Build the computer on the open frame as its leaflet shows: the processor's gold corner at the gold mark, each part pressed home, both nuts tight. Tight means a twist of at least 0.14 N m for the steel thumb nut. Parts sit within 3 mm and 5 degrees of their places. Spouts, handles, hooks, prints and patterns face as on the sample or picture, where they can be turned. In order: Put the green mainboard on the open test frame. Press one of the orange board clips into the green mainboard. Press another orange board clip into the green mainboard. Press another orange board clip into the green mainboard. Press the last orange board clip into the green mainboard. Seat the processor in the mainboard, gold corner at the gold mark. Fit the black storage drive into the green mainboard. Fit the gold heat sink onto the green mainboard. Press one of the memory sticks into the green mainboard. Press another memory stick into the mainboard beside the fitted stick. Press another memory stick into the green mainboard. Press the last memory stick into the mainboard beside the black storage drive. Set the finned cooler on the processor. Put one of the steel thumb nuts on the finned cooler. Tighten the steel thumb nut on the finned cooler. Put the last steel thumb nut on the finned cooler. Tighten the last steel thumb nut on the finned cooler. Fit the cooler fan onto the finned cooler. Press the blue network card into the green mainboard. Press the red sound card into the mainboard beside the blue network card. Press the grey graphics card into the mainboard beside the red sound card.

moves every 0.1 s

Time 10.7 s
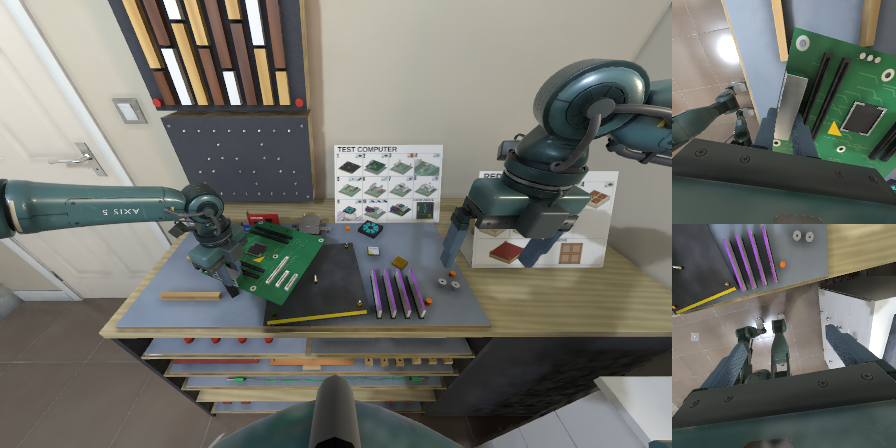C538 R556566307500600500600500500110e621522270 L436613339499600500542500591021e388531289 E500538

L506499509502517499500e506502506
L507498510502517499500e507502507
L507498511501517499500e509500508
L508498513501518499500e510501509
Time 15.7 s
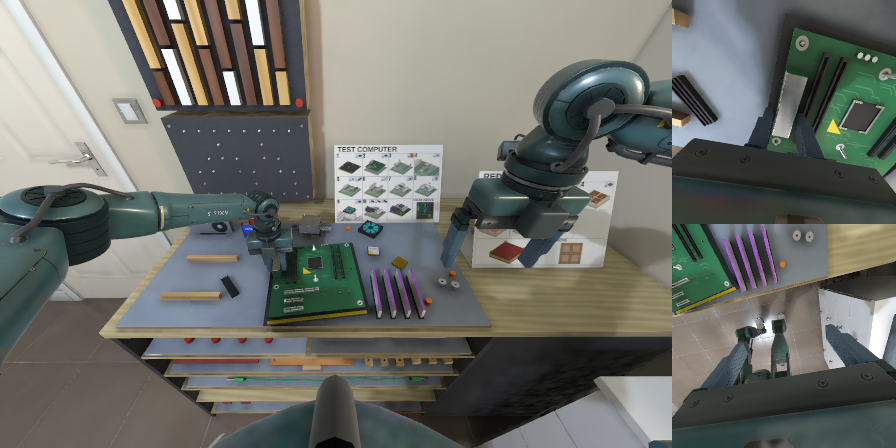C538 R556566307500600500600500500110e621522270 L455628360500600500599500512030e413544306 E500538

L500473500
L500469500
L499470499
L499477499
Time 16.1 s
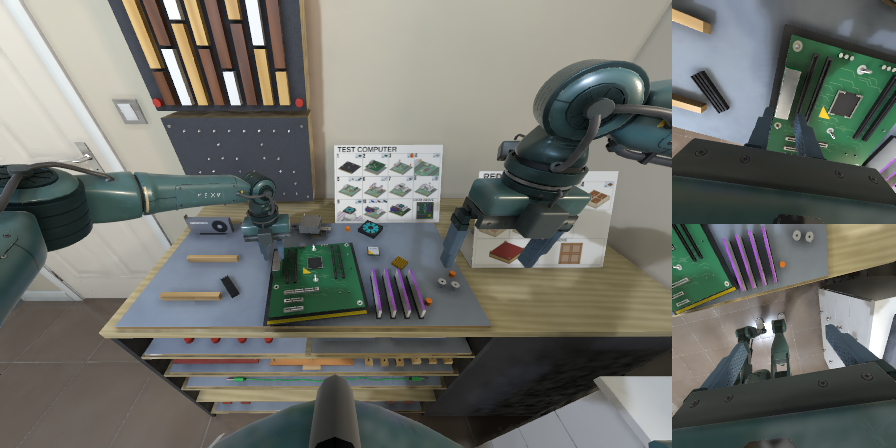C538 R556566307500600500600500500110e621522270 L455615360500600500599500512030e411537304 E500538

L500486500
hold
hold
L500500500
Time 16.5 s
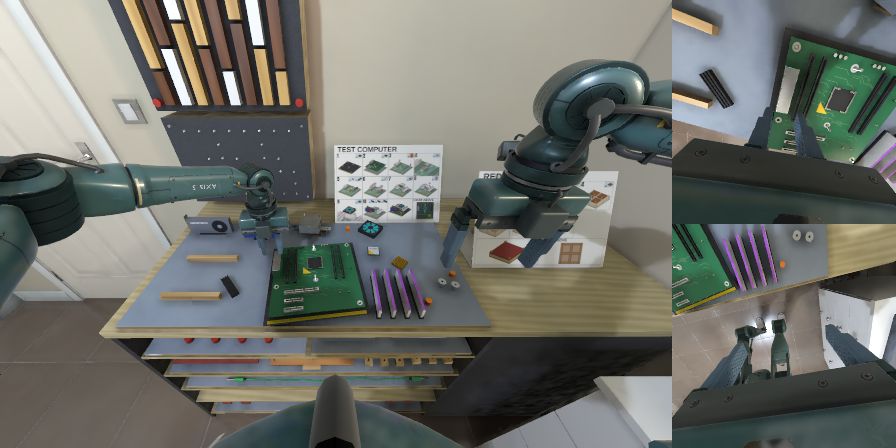C538 R556566307500600500600500500110e621522270 L455611360500600500599500512030e411535304 E500538

hold
hold
B501500494
B503499482
B506498469
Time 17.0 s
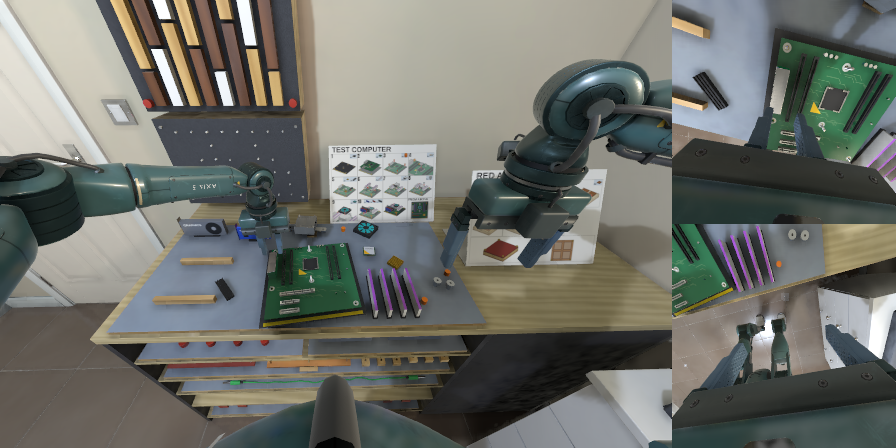C538 R556566307501600500600499500110e621522271 L455611360500600500599500512030e410535303 E500538

B508498458
B509497448
B511496438
B512496431
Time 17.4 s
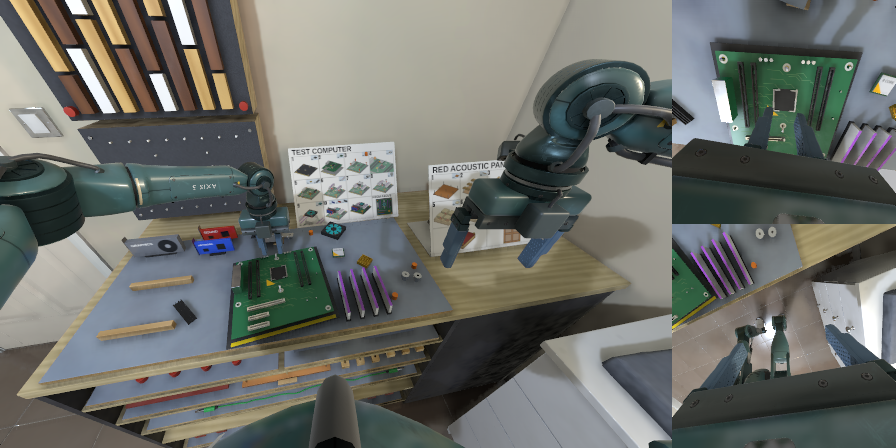C538 R556566307500600500600500500110e620522273 L455611360500600500599500512030e408535301 E500538

B513496427
B514496424
B514495423
B513495426
